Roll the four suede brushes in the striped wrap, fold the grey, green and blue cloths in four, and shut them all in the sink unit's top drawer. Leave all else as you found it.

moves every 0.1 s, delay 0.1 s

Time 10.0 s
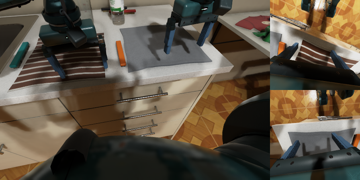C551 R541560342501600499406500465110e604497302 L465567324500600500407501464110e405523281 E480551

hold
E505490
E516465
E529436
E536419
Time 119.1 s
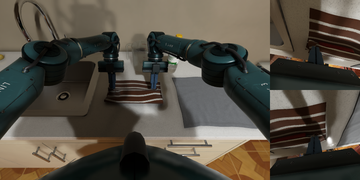C548 R525617358500590456600500501016e555549316 L474617359500590456600500501012e450548315 E500548

hold
hold
hold
hold
R500498502502500500500 L500499503502500500500
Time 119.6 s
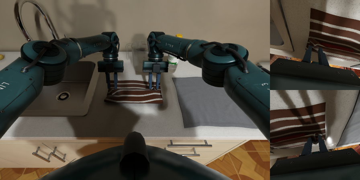C548 R525617358500590456600500501022e555549316 L474617359500590456600500501021e450548315 E500548

R500497506504500500500 L500498506504500500500
R501496509505500500500 L500496508506500500500
R501496510507500500500 L499496510507500500500
R501497511508500500500 L499497511507500500500
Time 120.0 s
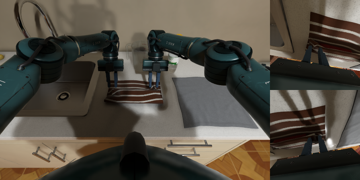C548 R525615361500592462600500501022e558547317 L474615362500593462600500501021e447545316 E500548

R502498512508500500500 L500498512508500500500
R503500514510500500500 L500500514510500500500
R504502515512501500504 L499502516512500500504
R505503517513501500500 L499504517513500500500
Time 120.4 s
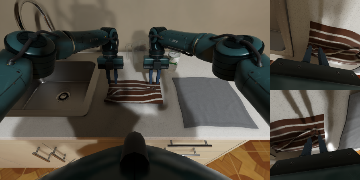C548 R526615367500597476600500501022e563544317 L474615368500597476600500501021e443541316 E500548

R506504519514500500506 L500505519515500500507
R506505519515500500500 L500504520515500499500
R505504517515500500500 L500504518514500499500
R505503514512500500500 L500504515512500500500e495492499
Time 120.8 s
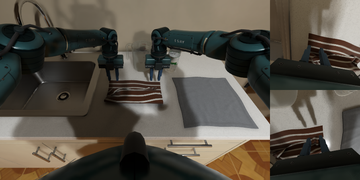C548 R528617375500600497600500500028e570541316 L474617376500600497600500501028e439539315 E500548

R504503511509500500500 L500503511509500500500
R502502506505500500500 L500501506505500500500
R501500502502500500503 L499501502502500500500
hold
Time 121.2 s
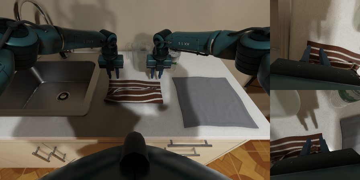C548 R529618379500600509600500500031e572540316 L474618380500600508600500501028e438536315 E500548

L500500500
hold
hold
R500503499499500500500 L500502501499500500500
R500506499498500500500 L500505502
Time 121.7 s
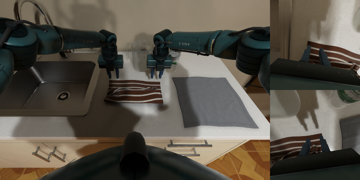C548 R530618379500600508600500500031e572541316 L474618381500600508600500501028e438537315 E500548

R500508499497500500500 L499508504498500500500
R500509499497500500500 L499510504497500500500
R500509498498500500500 L499510504497500500500
R500508499498500500500 L499508503
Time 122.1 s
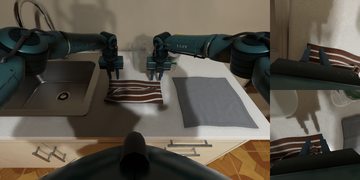C548 R530622378500600504600500500031e570543316 L473622382500600504600500501028e443543316 E500548

R501507500 L500507501499500500500
R500507500 L500506501
R500505500 L500505500
R500505500 L500505500
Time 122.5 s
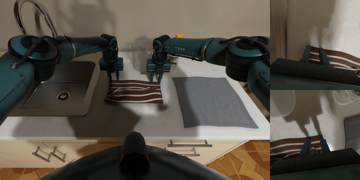C548 R530625378500600503600500500031e568546316 L473625382500600503600500501028e445545316 E500548

R500504500 L500504500
R500504500 L500503500
R500503500 L500503500
R500502500
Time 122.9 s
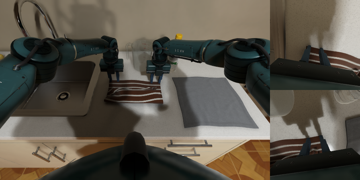C548 R530626378500600503600500500031e568547316 L473626383500600503600500501028e445546316 E500548

L500503500
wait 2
R500501500
R500502500500500500494 L500503500500500500494
R500502500
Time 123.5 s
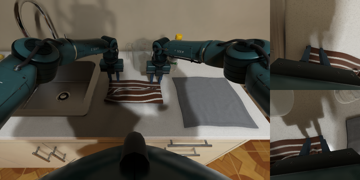C548 R530627378500600503600500500027e568547316 L473626383500600503600500501028e445547316 E500548

R499502500500500500493 L501503500500500500493
R498502500 L502503500500500500495
R498502500500500500493 L502503500500500500493
R498502500
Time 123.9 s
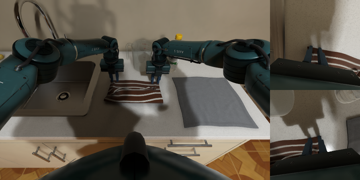C548 R529627378500600504600500500013e568547316 L474626383500600504600500501014e446547316 E500548

R498502500500500500496 L501503500500500500495
R498502500 L502503499
R499502501499500500497 L502503499499500500497
R498502500 L502503500
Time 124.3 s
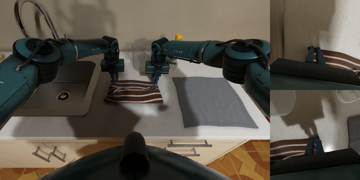C548 R528627378500600503600500500002e567547317 L474626383500600503600500501004e446547316 E500548

R499502500500500500497 L502503500500500500497
R498502500
L501503500
R499502501500500500504
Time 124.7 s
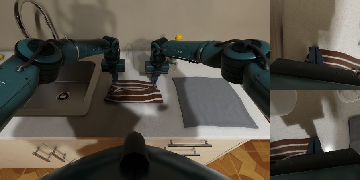C548 R528627378500600504600500500002e566547317 L475626383500600504600500501001e447547316 E500548

hold
R499502500 L501503500500501500504
hold
hold
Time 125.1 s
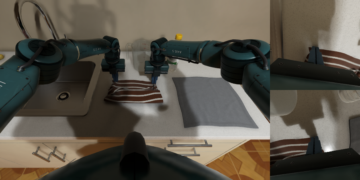C548 R527627378500600504600500500002e566547317 L475626383500600504600500500001e447547316 E500548

hold
hold
hold
R500498500501500500500 L501500499501500500500
